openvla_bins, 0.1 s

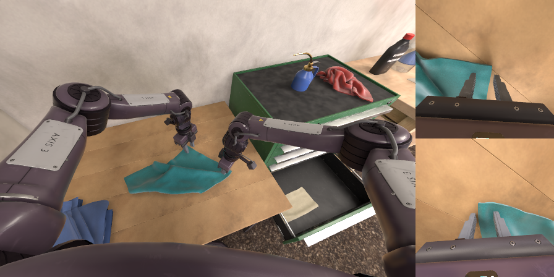R 82 133 720, -7 58 81, -56 65 -51, 35. L -90 45 790, 9 66 75, 55 -66 51, 35. Base. Head 6 52. Camera 1451, 0 -62 -79

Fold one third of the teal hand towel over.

127 128 129 128 128 128 80 128 129 129 128 128 128 81 128 128 128 128 128
